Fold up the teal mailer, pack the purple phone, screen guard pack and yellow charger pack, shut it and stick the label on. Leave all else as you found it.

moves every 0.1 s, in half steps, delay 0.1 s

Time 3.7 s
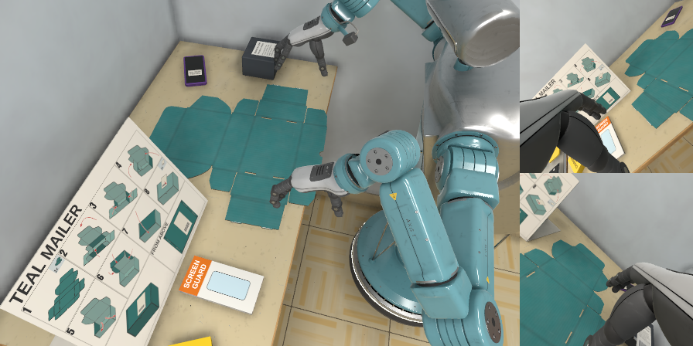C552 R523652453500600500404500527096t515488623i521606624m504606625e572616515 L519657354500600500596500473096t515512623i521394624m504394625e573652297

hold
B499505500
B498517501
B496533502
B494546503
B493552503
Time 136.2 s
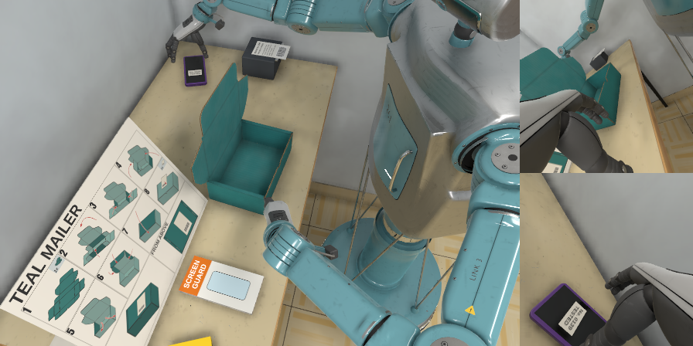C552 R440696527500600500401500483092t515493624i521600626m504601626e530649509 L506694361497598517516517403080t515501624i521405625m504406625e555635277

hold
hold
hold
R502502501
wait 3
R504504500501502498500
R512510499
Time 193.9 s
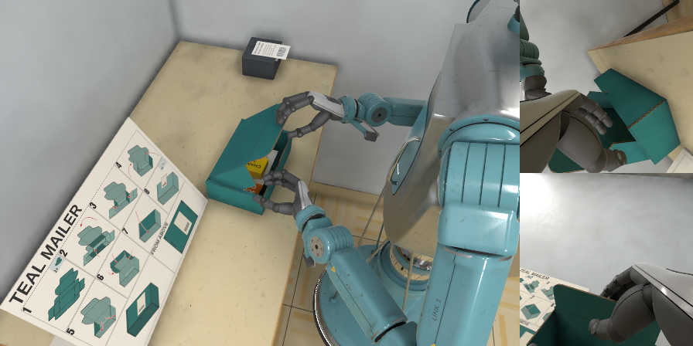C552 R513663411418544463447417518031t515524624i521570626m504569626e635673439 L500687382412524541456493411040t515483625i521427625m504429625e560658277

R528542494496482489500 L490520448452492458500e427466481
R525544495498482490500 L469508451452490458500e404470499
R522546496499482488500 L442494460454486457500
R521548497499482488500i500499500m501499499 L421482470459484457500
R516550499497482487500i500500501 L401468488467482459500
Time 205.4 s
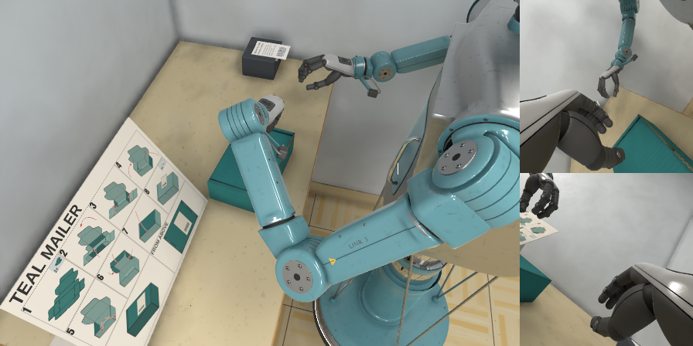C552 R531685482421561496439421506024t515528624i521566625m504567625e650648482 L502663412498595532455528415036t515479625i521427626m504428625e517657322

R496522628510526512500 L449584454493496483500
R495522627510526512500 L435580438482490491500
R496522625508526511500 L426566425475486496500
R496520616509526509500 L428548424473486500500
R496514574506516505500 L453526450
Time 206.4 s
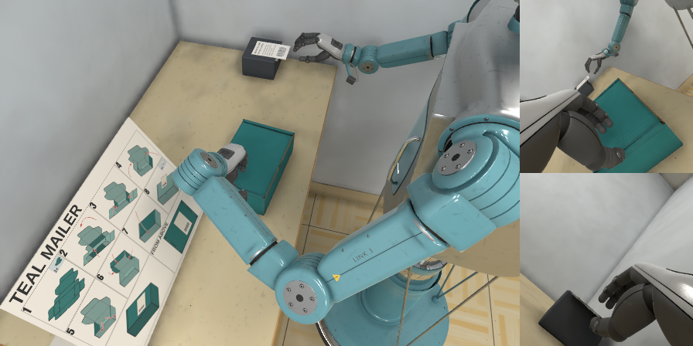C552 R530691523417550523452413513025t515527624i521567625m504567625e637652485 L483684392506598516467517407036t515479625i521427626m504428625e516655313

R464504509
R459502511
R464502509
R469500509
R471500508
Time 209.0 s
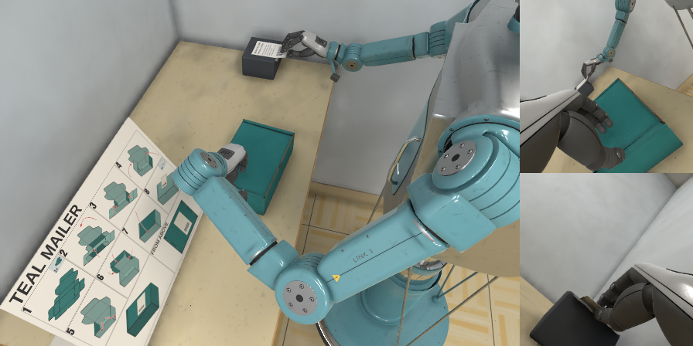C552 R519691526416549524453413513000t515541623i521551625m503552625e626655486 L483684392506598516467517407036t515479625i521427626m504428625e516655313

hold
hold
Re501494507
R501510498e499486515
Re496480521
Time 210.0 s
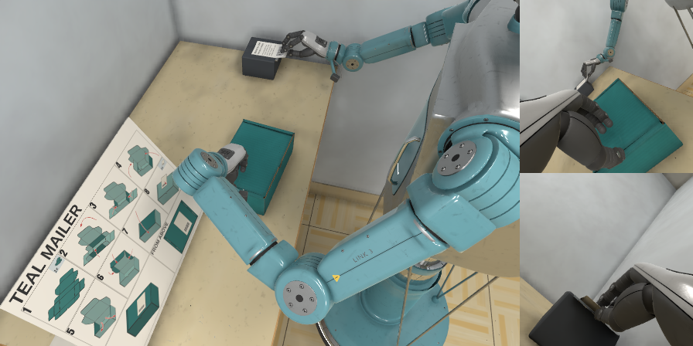C552 R519690526416549524453413513000t515541623i521550626m501552625e624648492 L483684392506598516467517407036t515479625i521427626m504428625e516655313

Re487476518
Re485476517
R501506498t504533482i497472484m504486492e490478515
R501496498e501482512 L499500502
R499486497e511484510
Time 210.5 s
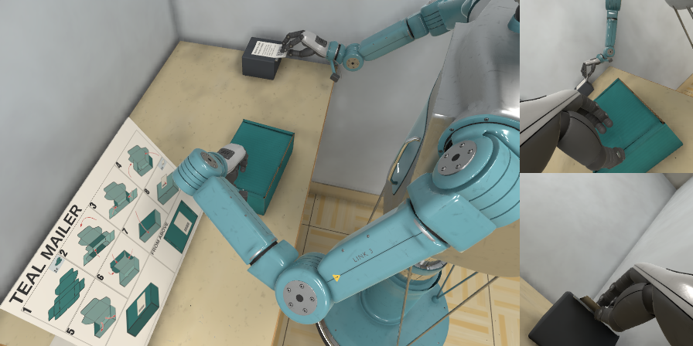C552 R519690526416549524453413513000t515541623i521550626m502551624e621642497 L483684392506598516467517407036t515479625i521427626m504428625e516655313

R498476499e513482511
R496464500
R490454502
R484454505
R479458505
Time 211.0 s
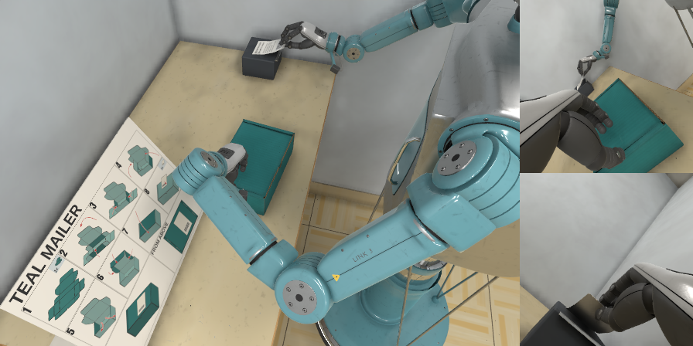C552 R517682527417550524452413514000t515541623i521550625m502550624e624637500 L483683392506598516467517407036t515479625i521427626m504428625e516655313

R479460505
R482460504
R485462504
R489462504
R499464502
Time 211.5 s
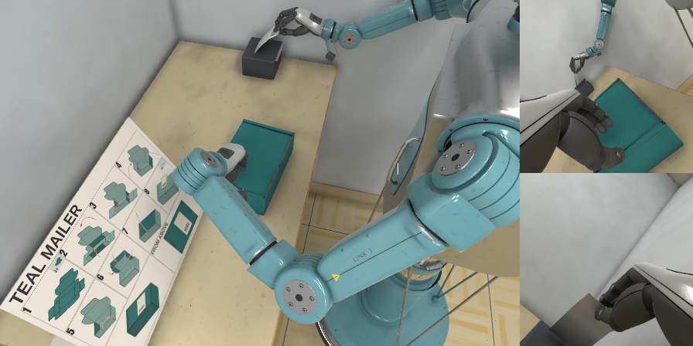C552 R512671528417550524452413513000t515541623i521550625m502550624e624633502 L483684392506598516467517407036t515479625i521427626m504428625e516655313

R511462496
R509468478498506508500
R491484446495520524500
R477500421491530536500e472572466
R473506406492530534500
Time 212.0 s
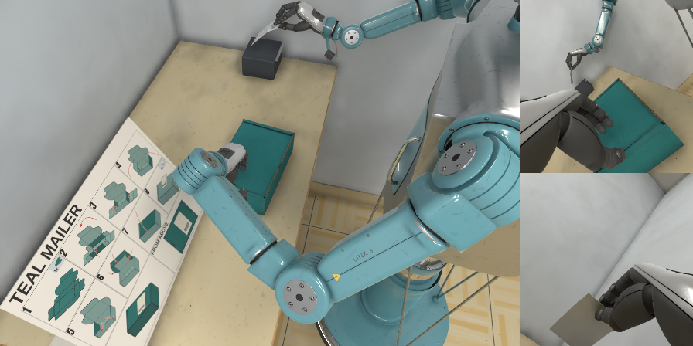C552 R512664521414541530463409520000t515541623i521550625m502550624e627633501 L483683392506598516467517407036t515479625i521427626m504428625e516655313

R474504395494524526500t503532482m503488493
R476502392494520521500
R477502390496516518500
R477502390497512514500
R479502389499508511500e457550438
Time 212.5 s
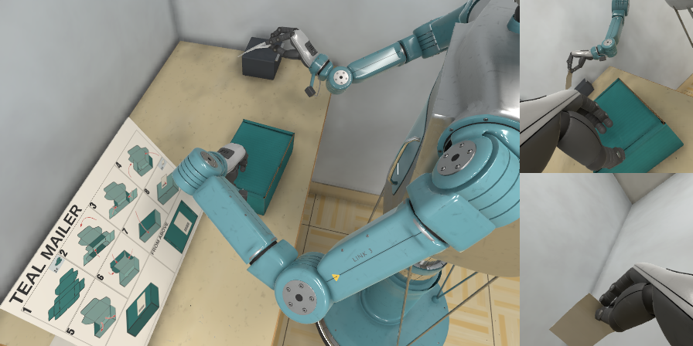C552 R505664494414525545488405530000t514541623i521550625m502550624e617654487 L483684392506599516467517407036t515479625i521427626m504428625e516655313

R481502390499506506500e458542441
R483502391500504504500e462538438
R483504391t503532483i497472483e465534436
R485504392e467528437
R485504392502498496500e470524438
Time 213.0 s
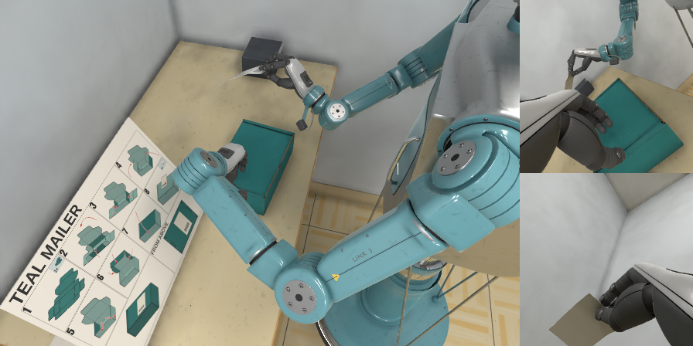C552 R500665465415521549494405531000t514541623i521550625m502550624e606665471 L483683392506599516467517407036t515479625i521427626m504428625e516655313

R487504391504496493500e474520440
R489504392505492489500e479516445
R493506394504488487500e484512452
R495508393506484483500m504487492e490510457
R500508397508480475500e499508470
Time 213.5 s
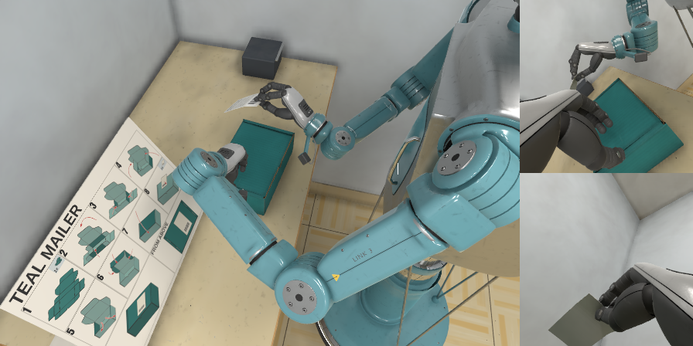C552 R497666436415527545484405527000t514541623i521549625m502550624e600670455 L483684392506599516467517407036t515479625i521427626m504428625e516655313

R504508408510472467500
R505508431511474470500
R504504464506484483500
hold
hold
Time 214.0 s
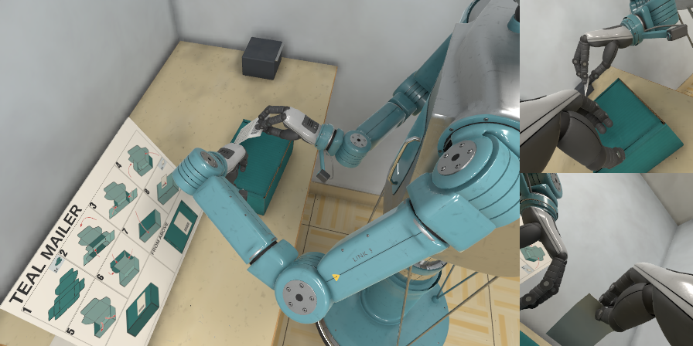C552 R498668418415542532460409515000t514541623i521549625m502550624e601672451 L483684392506598516467517407036t515479625i521427626m504428625e516655313

hold
hold
hold
R499502502
hold
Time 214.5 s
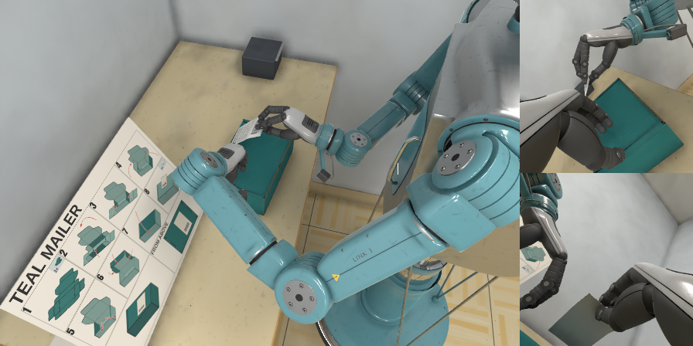C552 R498668418415542532460409515000t514541623i521549625m502550624e601672451 L483684392506598516467517407036t515479625i521427626m504428625e516655313

R499500502
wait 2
R502512501 L481492560484502505500
R503524499 L462484611470504510500
R504538502 L470484592475502510500
R505544498
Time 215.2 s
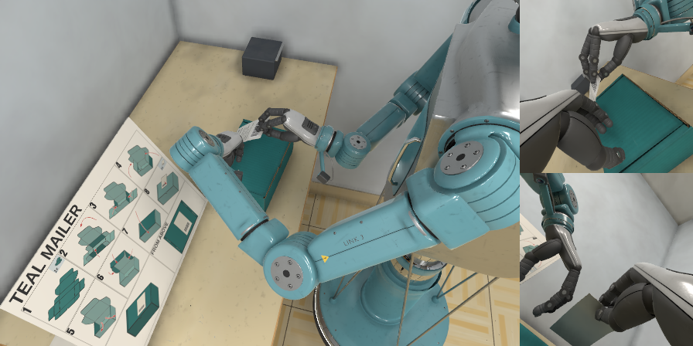C552 R498671418415542532461409515000t514541623i521549625m502550624e601672451 L479682403503600506465507407036t515479625i521427626m504428625e510650326

R513542491 L500498500
R518540491
R517538497t502532483i497472483m503486492
R513532496
R510526494e499500497
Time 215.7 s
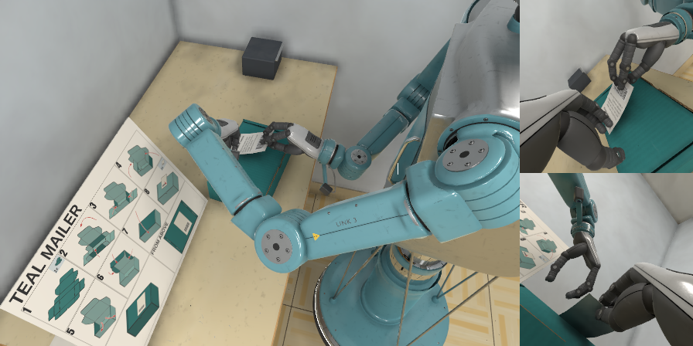C552 R501682417415542532461409515000t514541623i521549625m503551624e604673450 L477681407501600501465501406036t515479625i521427626m504428625e508648330

R509524496m501488493
R505514498
R503506499
hold
hold
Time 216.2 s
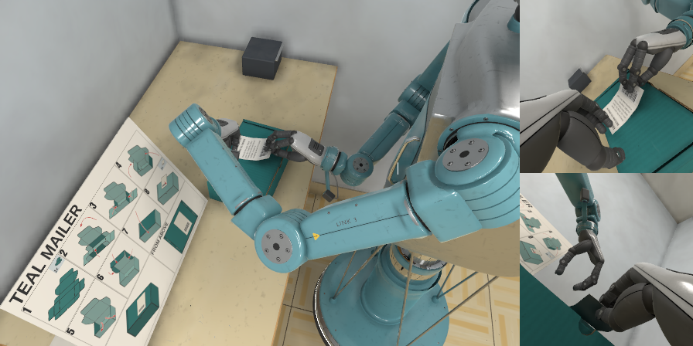C552 R503686416415542532461409515000t514541623i521549625m505551625e604673449 L477681407501600501465502406036t515479625i521427626m504428625e508648330

R497500501 L513504524
R496500503500502500500 L523506547
R493500505 L529508559
R494500504500502500500 L527512558
L525522553
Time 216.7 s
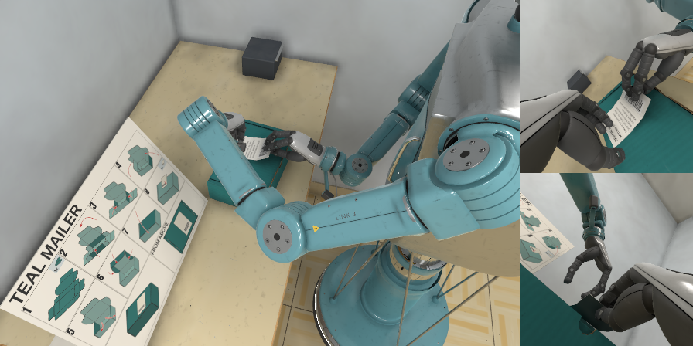C552 R502687417415542533461409515000t514541623i521549625m505551625e603673449 L481683415501600501465501406036t515479625i521427626m504428625e509648336

Rt503531484m500488493 L523530543
R499500502 L514528525
L504520509
Rt504531483m497491495 L502516501
L500516500
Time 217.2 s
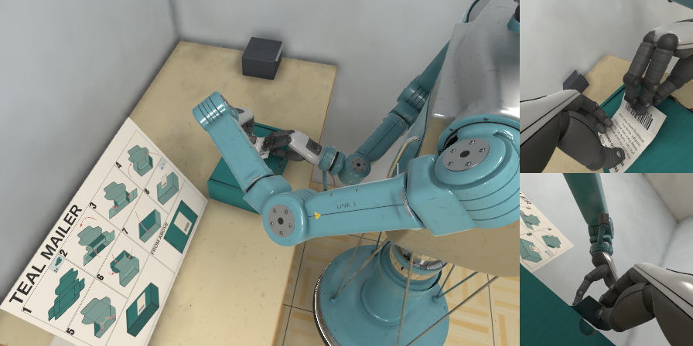C552 R502687417416542533461409515000t514541623i521548625m508551625e603673448 L486689424501600501465501406036t515479625i521427626m504428625e512649343

hold
Rm499488493 L499514497i501499500
hold
Rt506531483m502486491 Lt499500500
Rt504525489i498479489m504488493 Li500498500
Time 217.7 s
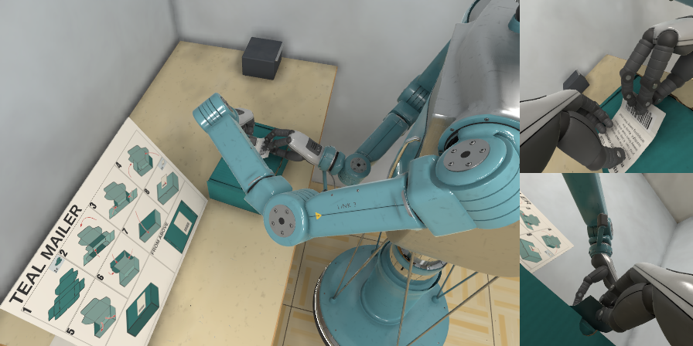C552 R502686417416542533461409516000t513541623i521548625m501551625e603673448 L486689424501600502465502406035t516479624i521429625m504428625e512649343

R500496500t501509497i499493497m501496498
R500492500t500499500i500501500m500501500
R500492500t500499500i500501500m500502500 Li500498501
R500492500t500499500i500502500m500503500
R500492500t500499500i500502500m499503500 Lt498500500
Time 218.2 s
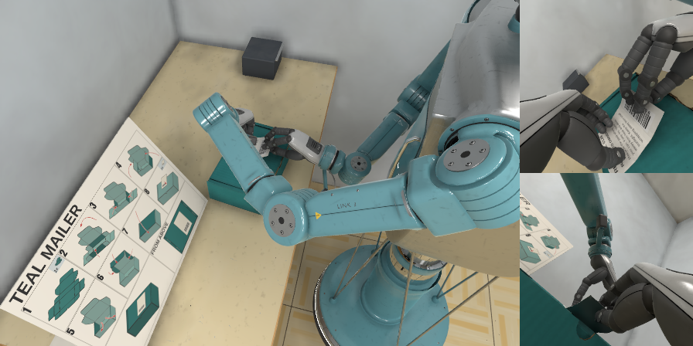C552 R502685417416542533461409515000t513538624i520550625m502552625e603673449 L486689424501600502465502406035t516479624i521428625m504428625e512649343

R503492499t500496499i500507500m499507500
R515494496t501490499i500513500m501511500 Lt498500500
R528496494t502490499m501509500 Li500497501
R535496493t502492499i501508500m502506500
R540496500m502502501 L500510496t497502500i500501500
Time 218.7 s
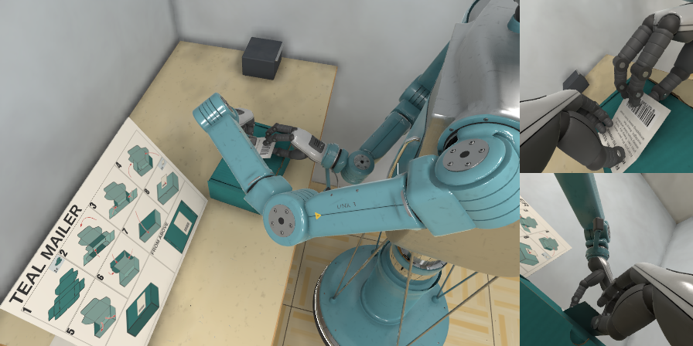C552 R504684417416542533461409515020t515527624i520561625m502563625e605673449 L486689424501600502465502406035t516477624i521427626m504428625e512649343

R547492532t500501500e538494541 L500500496
R550486570t500505501e549484572 L508490493t497503500i500502499
R549484594e555474588 L533488487
R545484598e553464587 L555494480t501501501
R538486599500498500500e547456584 L540506482t501500500
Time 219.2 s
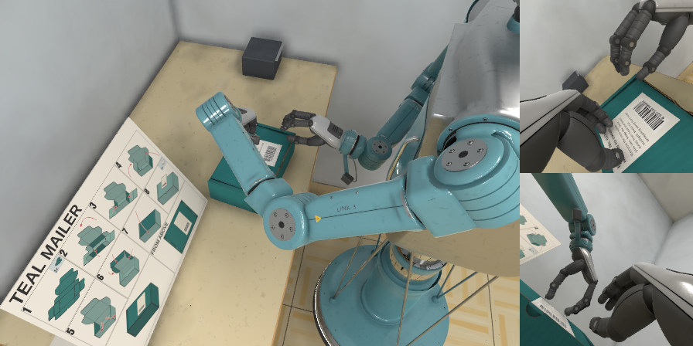C552 R516681429416543533460409515022t516527624i521564625m504565626e616670462 L489688423501600501465502406036t513479624i521428625m504428625e513651340

R530486596e542454577 L515514492t502499500
R518492563 L502518501t501499500
L499516502
L501514498
R498502499 L501512498
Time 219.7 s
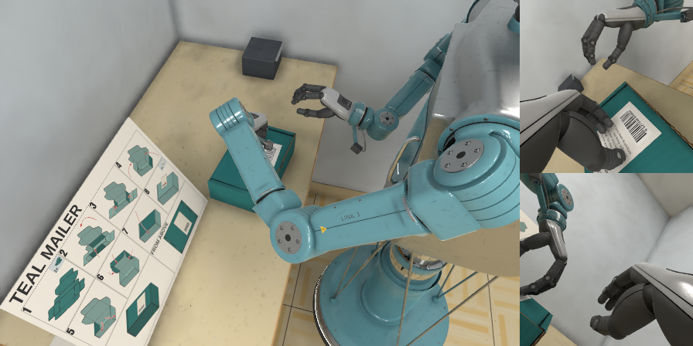C552 R523678447415543532460410515020t516529624i521564625m504565626e625662477 L494689421500600502465502406037t515480624i521428625m504428625e515654337

L504502497
L510490494
L534488486t500499500
L555492480e525526472
L544504484
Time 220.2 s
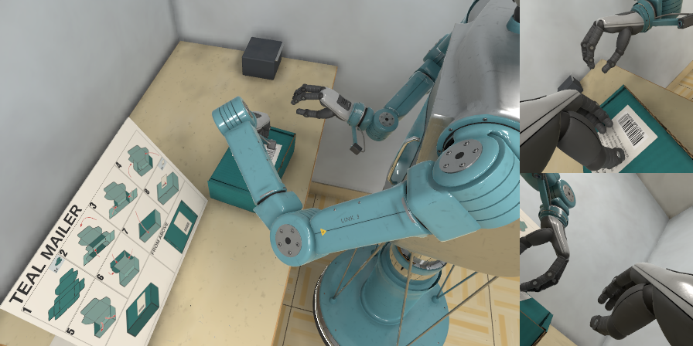C552 R523678447415543532460410515020t516529624i521564625m504565626e625662477 L497688419501600501465501406036t515479624i521428625m504428625e516655335

L517514493
L500518500
L499518502
L500514500
hold
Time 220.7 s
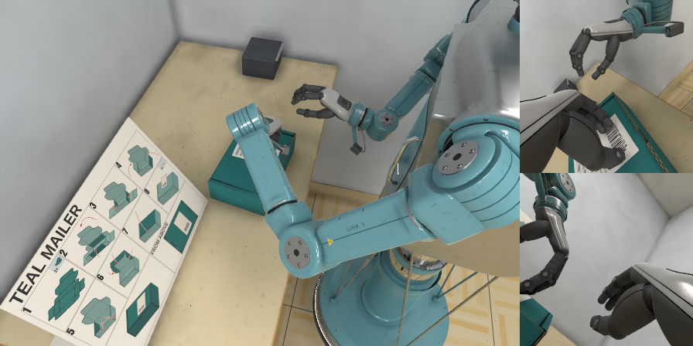C552 R523678447415542532460409515020t516529624i521564625m504565626e625662477 L503690417500600502465502406036t515479624i521428625m504428625e519658332

hold
hold
Rt499497500i500504500m501503499 L501484498t499502500i500496500m500496500
Rt499491500i500509500m501509499 L497458492501498498500t499507500i500492500m500491500
Rt500486500i500514501m500514500 L483450467507482495500t500507500i500493500
Rt500488500i500512500 L470464436510464489500m500496500
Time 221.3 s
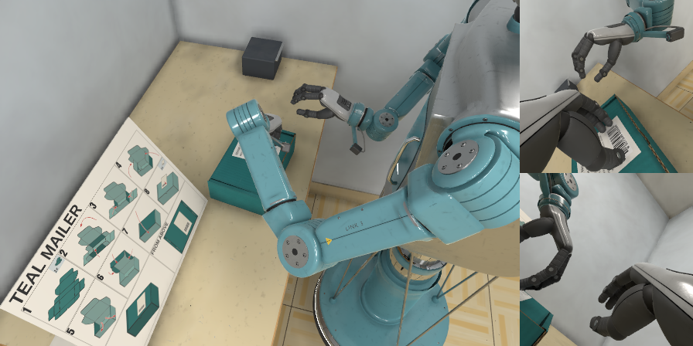C552 R523678447415543532460410515026t515526624i521568625m504568625e625662477 L503686417501600501466501406041t515481624i521425625m504424625e518658332

L463472417510456485500
L461474416511454483500
L463474417512454486500
L463476417510454485500
L463476417510456485500e536504433
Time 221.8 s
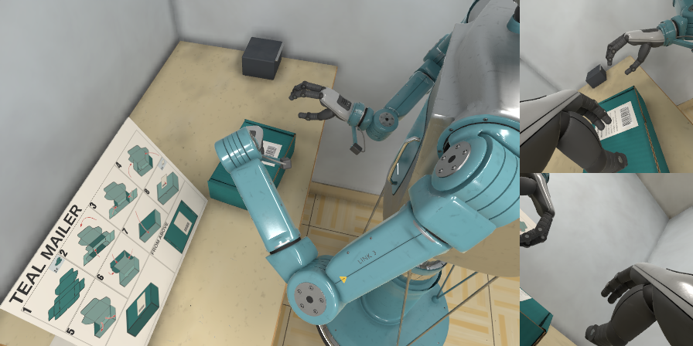C552 R523678447415543532460410515050t515514624i521579625m504579625e625662477 L494677398510599513504513401050t515486624i521421625m504420625e523660311

L467478423509458487500
L479486452506474492500
L493494483502490496500
L498500499
hold
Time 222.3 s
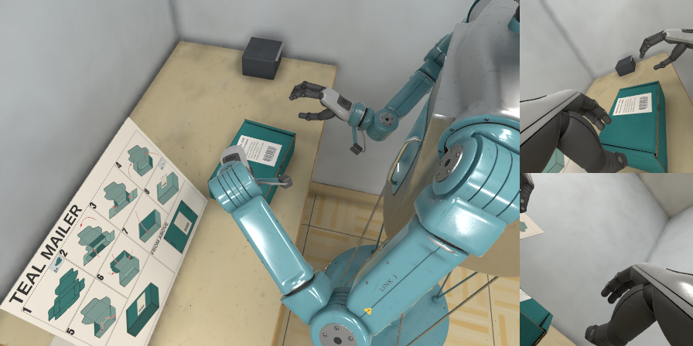C552 R523678447415543532460409515050t515514624i521579625m504579625e625662477 L488673383514596523533518407050t515486624i521421625m504420625e529660299

hold
hold
hold
hold
hold
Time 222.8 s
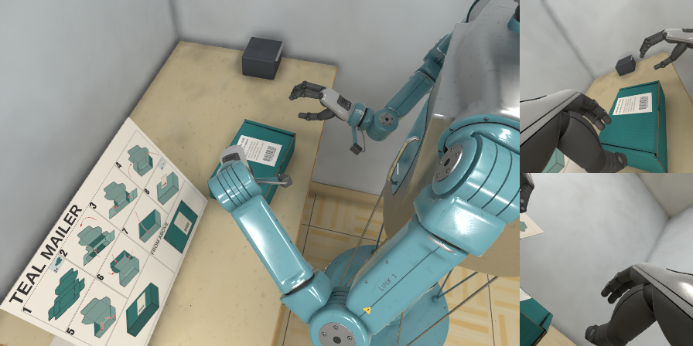C552 R523678447415543532460410515050t515514624i521579625m504579625e625662477 L488673383514596523533517407050t515486624i521421625m504420625e529660299

hold
hold
hold
hold
hold
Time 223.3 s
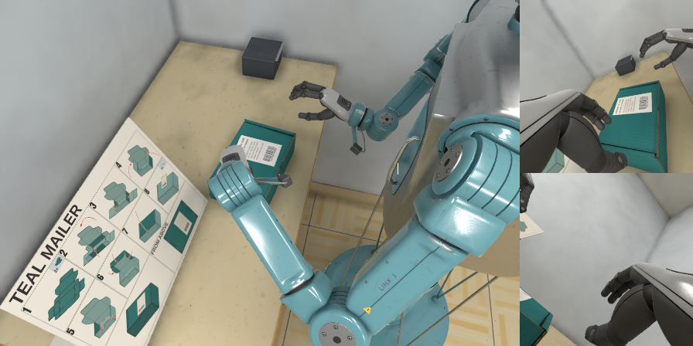C552 R523678447415543532460410515050t515514624i521579625m504579625e625662477 L488673383514596523533517407050t515486624i521421625m504420625e529660299

done
